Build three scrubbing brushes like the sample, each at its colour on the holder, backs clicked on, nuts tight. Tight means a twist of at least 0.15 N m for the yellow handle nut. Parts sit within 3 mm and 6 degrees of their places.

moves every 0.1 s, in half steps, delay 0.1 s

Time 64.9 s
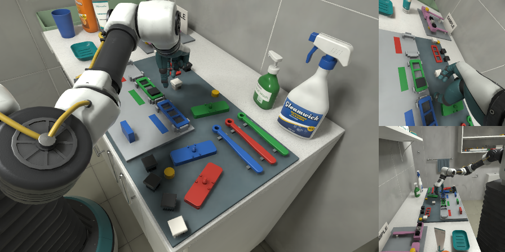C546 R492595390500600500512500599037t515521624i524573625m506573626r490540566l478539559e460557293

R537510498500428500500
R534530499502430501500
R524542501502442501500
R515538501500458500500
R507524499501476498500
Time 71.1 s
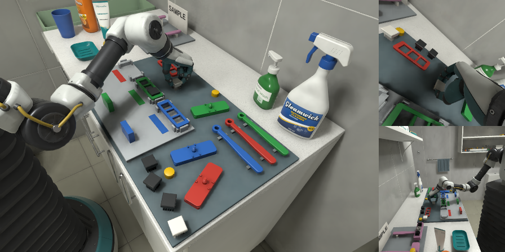C546 R497611410500600500580500560023t515527624i524565625m506565625r490540561l479539555e431586334

hold
hold
R496482498r500501498l500501498
R493466496502500501500
R478444487502500505500
R457432474501502512500r499501499l500501499
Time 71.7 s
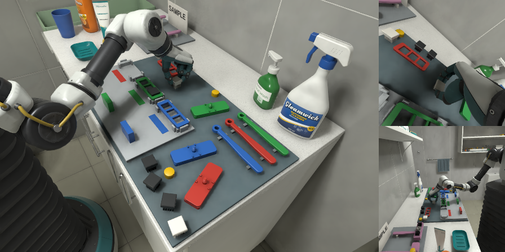C546 R496608410500600500580500560023t515527624i524565625m506565625r491541557l478541552e432586334

R434442458502506519500
R418464449504506524500
R430490457504504520500m499485494r500502499
R452504472502502514500
R476508486
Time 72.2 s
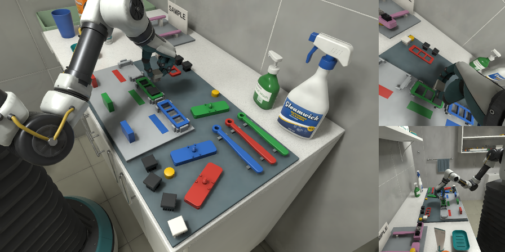C546 R481597400485599503581510558023t515527624i524565625m506565625r490542556l478542551e433586324

hold
hold
hold
hold
hold
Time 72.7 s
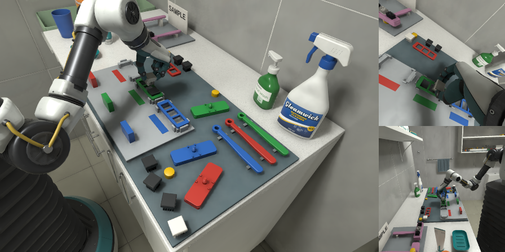C546 R478599399482598504581513557023t515527624i524565625m506565625r490543556l478542551e432587321

R494504504499502502500
R493512505
R493514505
R495512502
R500508500
R503504499498500499500
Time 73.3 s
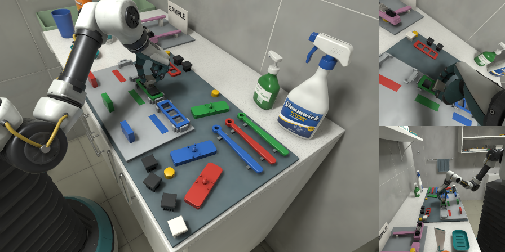C546 R477602399481598503581514557023t515527624i524565625m506565625r490543556l478542551e430588322

R501504498498500495500
R495504502499500493500
R488508501498500486500
R487510503496500480500
R487512503496500480500
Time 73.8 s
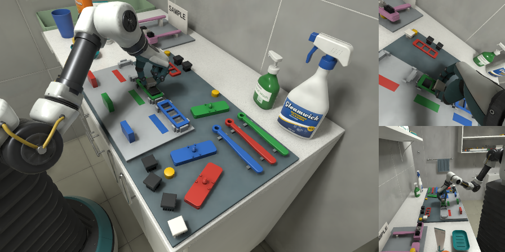C546 R477604399487599502582510556023t515527624i524565625m506565625r490543556l478542551e426589323

R490510502497500483500
R493508501497500487500
R496504500499500493500
R498502499
hold
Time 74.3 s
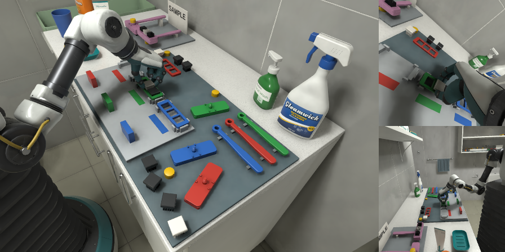C546 R476606399500600500583500556023t515527624i524565625m506565625r490543556l478542551e416593326

hold
Rt501517495i499491497m500492497
Rt499500500i500499500m500499500
Rt500498500i500502500m500502500
R497500501t500497500i500505500m500505500
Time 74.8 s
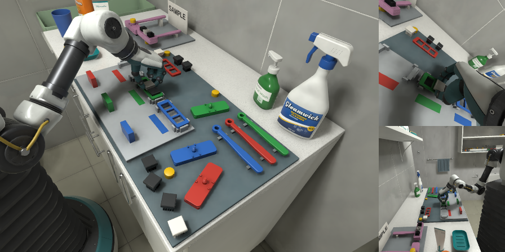C546 R476606399500600500583500556024t515526624i524565625m506565625r490543556l478542551e416593326

Rt500495500i500508500m500508501r500499502l500499501
Rt500495500m500509501r500496504l501497503
Rt500497500i500503500m500509501r500499505l500499504
Rm500502500r500499503l500499503
Rt500501500m500499500r500500506l500499506
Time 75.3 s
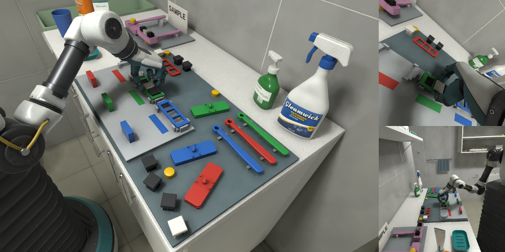C546 R476607399500600500583500556039t515520624i524573625m506575625r490540559l478540553e416593326

Rm500497500
Rr500499505
Rr500500502
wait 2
Rl501500500
R497490501
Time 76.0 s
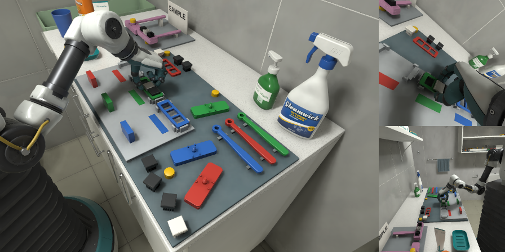C546 R476607399500600500583500556037t515521624i524573625m506573625r490540566l478539559e416593326

R499476502
R504466515
R513464537500498500500
R526470570
R539484602500496500500
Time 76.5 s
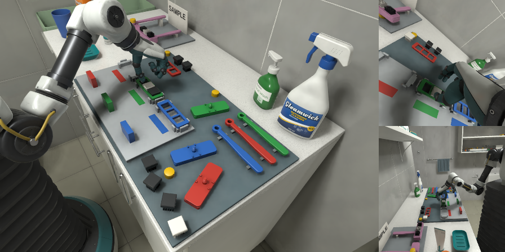C546 R478601404500600500582500557037t515521624i524573625m506573625r490540566l479539559e418591331

R548494624
R552496630501496498500
R551498628501496498500
R547500617
R537506596501498498500
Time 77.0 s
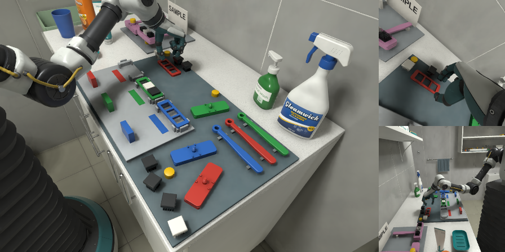C546 R491600436499600499580501560037t515521624i524573625m506573625r490540566l479539559e424579360

R525514568
R513518537
R505510513
R499502502
hold
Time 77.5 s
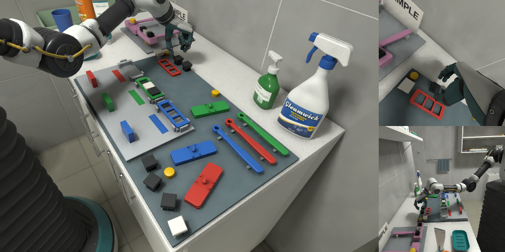C546 R497603448499600499580501560037t515521624i524573625m506573625r490540566l479539559e428568372

hold
hold
R496502498501498498500
R497510496501496498500
R498520495
R499526497
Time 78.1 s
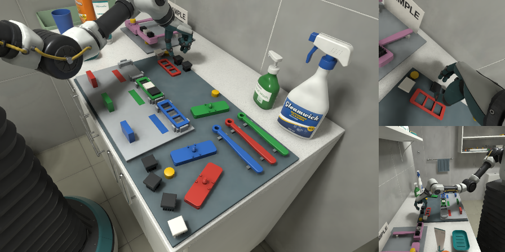C546 R497605448500600500579500561037t515521624i524573625m506573625r490540566l479539559e428569371

R498524499
R498516499
R496506498
hold
hold
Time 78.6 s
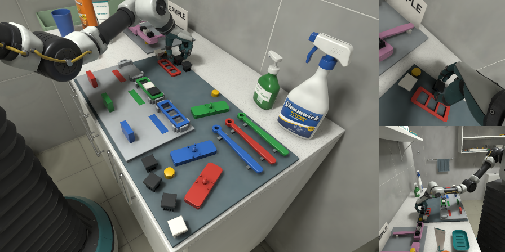C546 R497611448500600500579500561037t515521624i524573625m506573625r490540566l479539559e427570371

Rt500506500i500494500m500494500
Rt500504500i500496500m500496500
Rt501509498i499496499m500496498r500500499l500500499
Rt500503500i500496500m500496500r499500500l500501500
Rt500500501i500496500m500496500
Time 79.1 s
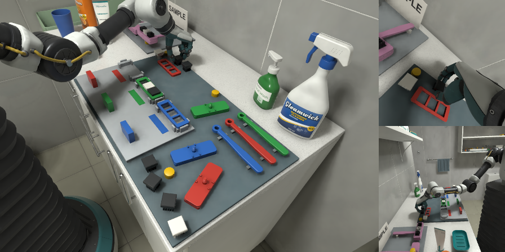C546 R497611448500600500579500561027t515526624i523569625m506568624r490540565l479539559e427570371

Rt500505499i500497499m500497499
Rt502520494i499493498m500493497r500500497l500500498
Rt504533487i498488496m500489495
Ri498486496m500487495l501500497
Rt503531488i498483495m499485494r500500497l501501498
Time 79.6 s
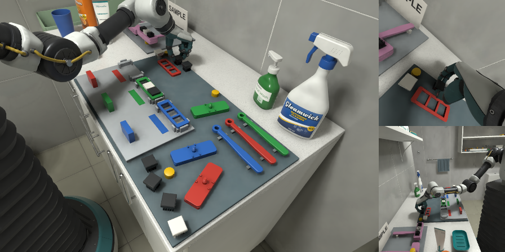C546 R497611448500600500579500561023t516529623i524567625m506567625r490540563l478539557e427570371

Rt503530488m499484494l501501498
Rr500500497l500500498
Ri498484495r500501497l500500498
hold
Rr500501497l500501498
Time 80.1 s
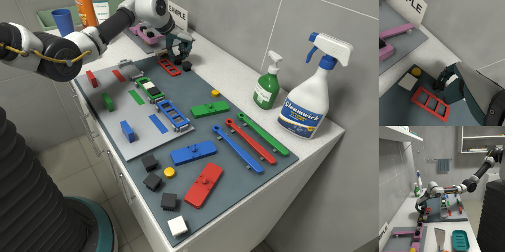C546 R497611448500600500579500561023t516528624i524567625m506566625r490541559l478540554e427570371

hold
R498488499
R496476498r500501498l500501498
R491456487503500499500
R479442465504500500500
R465444440507502499500
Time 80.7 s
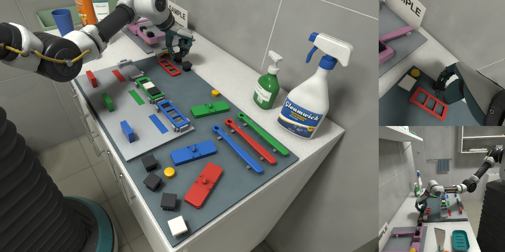C546 R496606447500600501579499561023t516528624i524567625m506566625r490542556l478542551e427570370

R451462418509502500500
R443480403510502498500
R436492390512502499500
R430498383512502499500
R432500384512502499500
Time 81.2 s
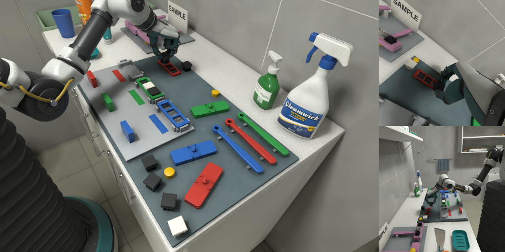C546 R485598427502600510580492560023t516528624i524567625m506566625r490542556l478542551e420586350

R441498398512502499500
R454498426509502500500
R469500454504500500500
R486500480
hold
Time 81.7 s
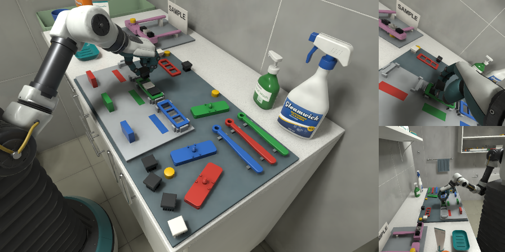C546 R471598404504598519581486558023t516528624i524567625m506566625r490542556l478542551e411594324

hold
hold
hold
hold
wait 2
R499498502
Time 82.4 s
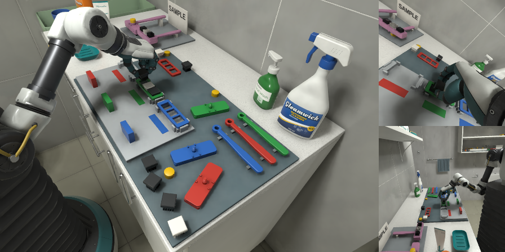C546 R471599404503598518580486558023t516528624i524567625m506566625r490542556l478542551e411594323

hold
hold
R497500501
R498506504
R497512505
R497512505
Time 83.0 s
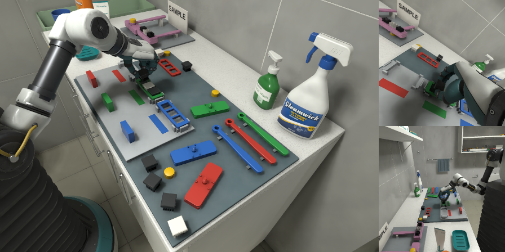C546 R471600404503598518580486558023t516528624i524567625m506566625r490542556l478542551e411594323

R498512504
R498508499
R497504496
R496502498498500499500
R498506504493500501500
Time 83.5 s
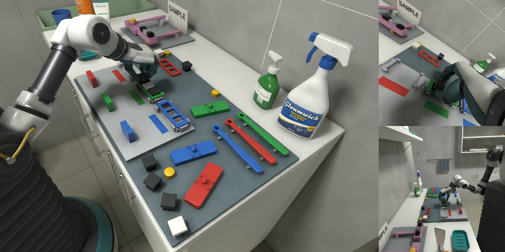C546 R471603404503598518580486558023t516528624i524567625m506566625r490542556l478542551e410594322

R498508508486500502500
R498508513480500504500
R499510511479500503500
R500510509481500502500
R500508504488500501500
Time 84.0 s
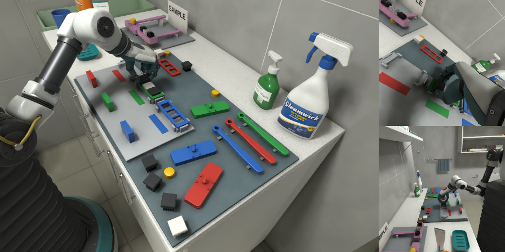C546 R471606406501600504581497559023t516528624i524567625m506566625r490542556l478542551e409594330

R499502502495500502500
hold
R498500499
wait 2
Rt501516495i499492498m500492497
Rt500501500i500499500m500499500
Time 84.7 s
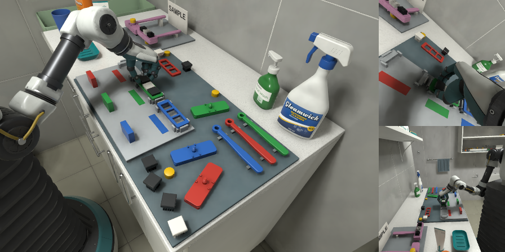C546 R471606406500600500581500559023t516528624i524567625m506566625r490542556l478542551e409593334

Rt500498500i500502500m500502500
Rt500497500i500505500m500504500
Rt500494500i500507500m500507501r500499502l500499501
Ri500505500m500508501r500498506l501497503
Ri500502500m500509501r500499505l500499504
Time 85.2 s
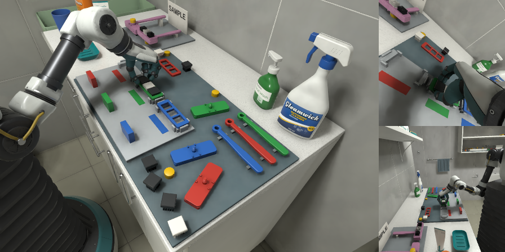C546 R471607406500600500581500559034t516523624i524572625m506570625r490541557l478541551e409593334

Rt500499500m500502500l501499503
Rm500499500r500500502l501499505
Rm500497500r500500502
Rr500500502l500500504
Rr500500502l500500502
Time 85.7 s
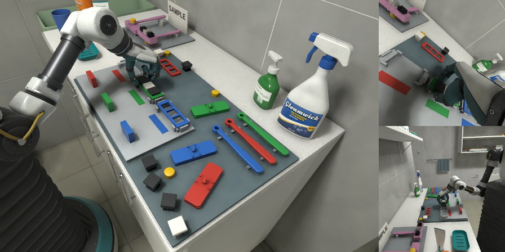C546 R471607406500600500581500559038t515520624i524573625m506573625r490540563l479539558e409593333

Rr500500502
R497496501t500495500i500505500m500505500r500500502
R497484501r500500502
R503472499500498500500m500505500
R520466492500486500500
R537470483500472500500
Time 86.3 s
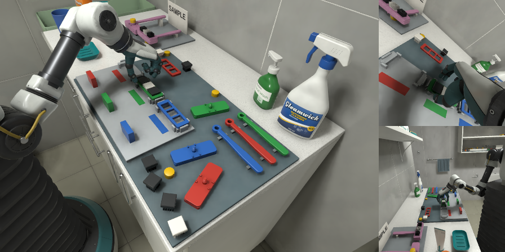C546 R472603406500600501580500560047t515516624i524578625m506578625r490540566l479539559e410593334

R558482473498458499500
R570492467500450500500
R575496466500446500500
R576496464502442501500
R575496466502442501500
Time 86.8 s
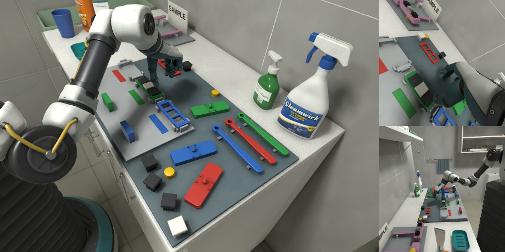C546 R489601398501600499549500587048t515516624i524578625m506579625r490540566l479539559e440582313

R578496465502442501500
R582496465500440500500
R585496464502442501500
R578498467502444501500
R574500467502446501500
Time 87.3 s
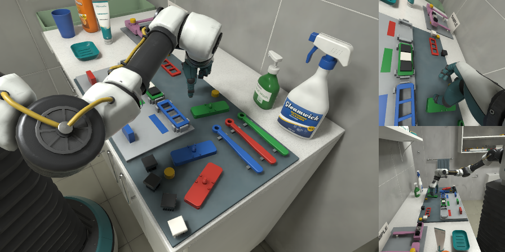C546 R510601388500600499499501600048t515515624i524578625m506579625r490540566l479539559e461559302

R560506474502452501500
R543516481501464498500
R524518487499476497500
R508510493
hold
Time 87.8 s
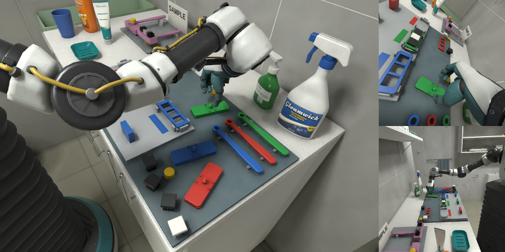C546 R523604383500600500467500594048t515515624i524578625m506579625r490540566l479539559e466556319

R496496498500500500500
hold
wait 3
R496496498
hold
R495494497
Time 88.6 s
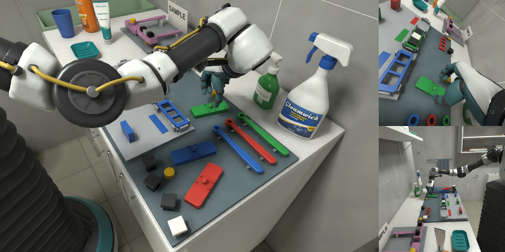C546 R523604383500600500466500594048t515515624i524578625m506579625r490540566l479539559e466556320

hold
R496496498
hold
hold
R496504498
R496512494499502497500
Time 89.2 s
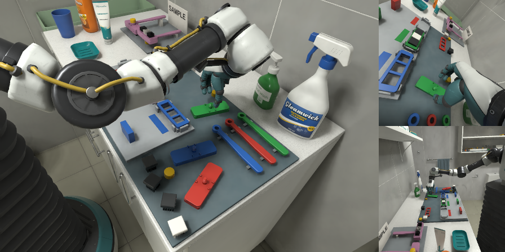C546 R523604383500600500466500594048t515515624i524578625m506579625r490540566l479539559e466556320

R495528493
R495538496
R496536500
R496524503
R497510501
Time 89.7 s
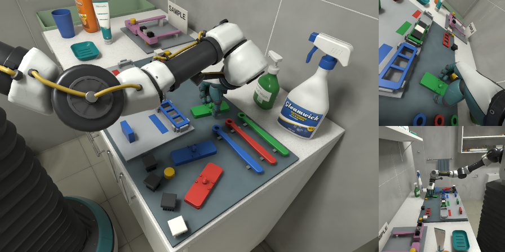C546 R523613382500600500467500595048t515515624i524578625m506579625r490540566l479539559e464558321

hold
hold
hold
Rt500512500i500489500m500489500
Ri500488500m500488500
Rt500504500i500498500m500498500
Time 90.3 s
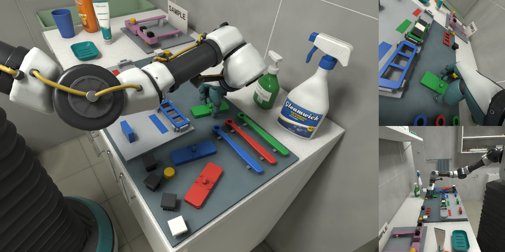C546 R523614382501600500467500594038t515520624i524573625m507574625r490540566l479539559e464559322

Rt501515497i499495499m500496498r500500498l500501499
Rt503532490i498488497m499489495r500500497l501500497
Rt504541483i498480494m499481492
Rt504538484i498479494r500500497l501501497
Rt504539483i497477493m499478492r500500497l501501497
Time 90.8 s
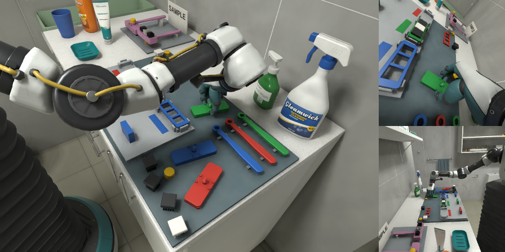C546 R523614382501600500467500594033t515525624i524573625m506573625r490540563l479539557e464559322

Ri497477493
Rr500500497l500500498
hold
Rm500479492r500501497l500500498
hold
Rt503537485i498478494m499480493r500501498l500501498
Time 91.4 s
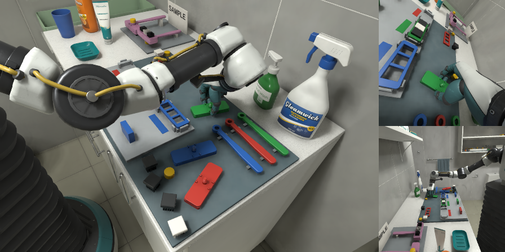C546 R523614382501600500467500594032t515525624i523572625m506572625r490540559l479540553e464559322

R488486501500506500500
R479474506500514500500
R465460507500526500500t503535486i498480494m500482493r499501499l500501499
R454450513500536500500t503534487i498481494
R443446516500542500500t503532488i498481495m500483494
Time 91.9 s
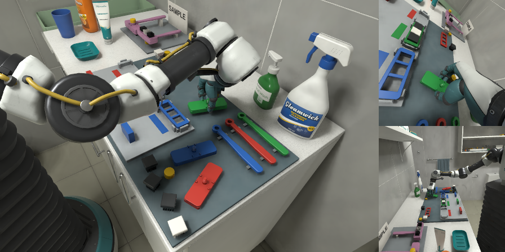C546 R519610383501600500477500597033t515525624i524572626m506572625r490541557l478541551e463559313

R433456523500550500500i498482495r500501499
R424466527500556500500
R416480530502560501500
R413490533502564501500t504534487i498481495m499482494
R415496532502564501500t504535486m499482493
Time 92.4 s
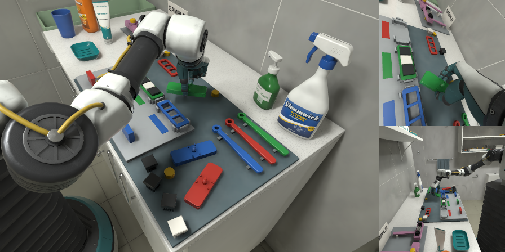C546 R502601389501600499521501598033t515524624i524572625m506572625r490543556l478542551e459560296

R421496530500562500500t504537485i498480494m499481493
R429496527500560500500
R429498527500558500500i498479494
R435498524498550499500t504536486i498480494
R449498517497536501500
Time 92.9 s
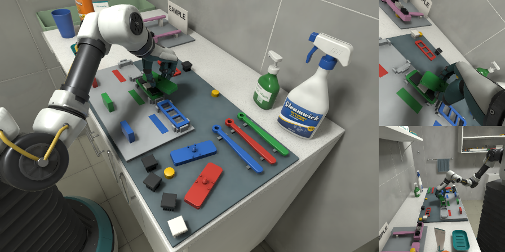C546 R483600396500600501569499572033t515524624i524572625m506572625r490543556l478542551e433586314

R468498511497522501500t504535486m500482493
R487500505497510501500
Rt504534487i498481495
R499498502t504536486i497480494m499481493
R497496501500500500500
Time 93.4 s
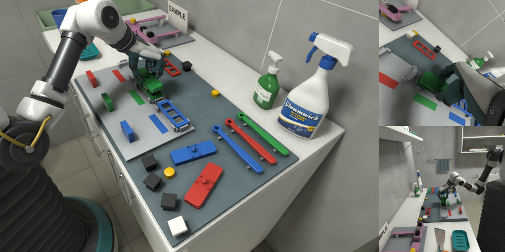C546 R476600398500600500582500558033t515524624i524572625m507572625r490543556l478542551e418592327

hold
hold
R497498501t504535486i498481494m499482493
hold
hold
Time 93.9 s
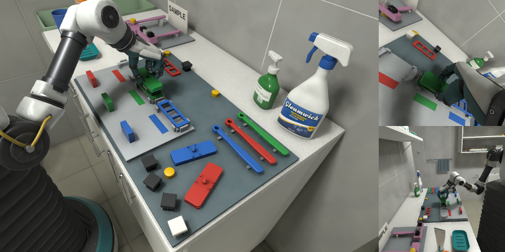C546 R475600399500600500582500558033t515524624i523572625m507572625r490543556l478542551e418592327

Rt505538484i498479494m498480492
Rt505539483
R499498502
Ri498478493
hold
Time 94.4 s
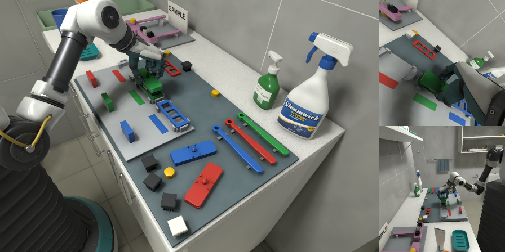C546 R476600399500600500582500558032t515524624i524572625m505572625r490543556l478542551e418592327

hold
R496502503
R497506505
R498514504t504538485i498479494m500481493
R497520501
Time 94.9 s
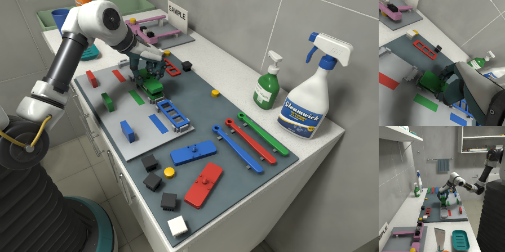C546 R476602399500600500582500558032t515524624i524572625m505572625r490543556l478542551e418592327

R498520499t503537485
R497512501t503536486i497480494m500482493
R497508501t503534487i497481495
R497508501i497482495m499483494
R497514501t504533487
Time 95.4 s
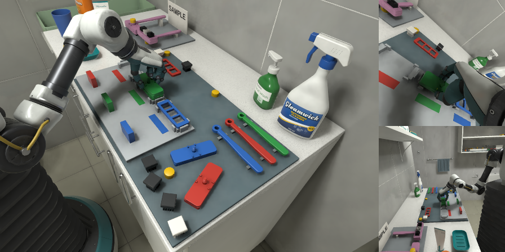C546 R476606399500600500582500558033t515524624i524572625m507572625r490543556l478542551e416593326

R497518501
R498522499t505537485i498480494m499481493
R498528499t505540484i498479494m500480493
R497530501497500501500t505540483
R497532501t505541483
